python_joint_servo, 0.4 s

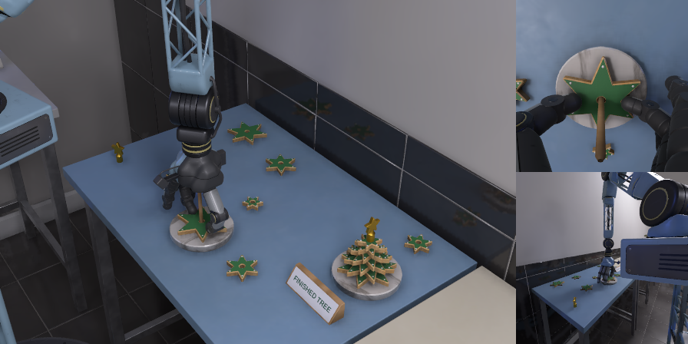R joints 44 45 2 135 -68 2 -51, 374 -290 36, 0 0 -100, 25 97 0, 53, tips 0 -40 164, 30 96 176, 0 37 167, -30 96 176. Torso joints 627. Camera -444 -1141 971, 63 53 -57, 64 -77 -1
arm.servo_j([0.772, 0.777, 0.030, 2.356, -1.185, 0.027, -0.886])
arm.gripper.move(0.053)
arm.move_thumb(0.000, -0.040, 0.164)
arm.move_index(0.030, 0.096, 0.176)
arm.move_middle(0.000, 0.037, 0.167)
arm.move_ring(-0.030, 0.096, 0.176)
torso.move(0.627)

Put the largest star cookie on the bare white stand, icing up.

arm.servo_j([0.791, 0.768, 0.050, 2.359, -1.184, 0.043, -0.892])
arm.gripper.move(0.054)
arm.move_thumb(0.000, -0.040, 0.165)
arm.move_middle(0.000, 0.038, 0.168)
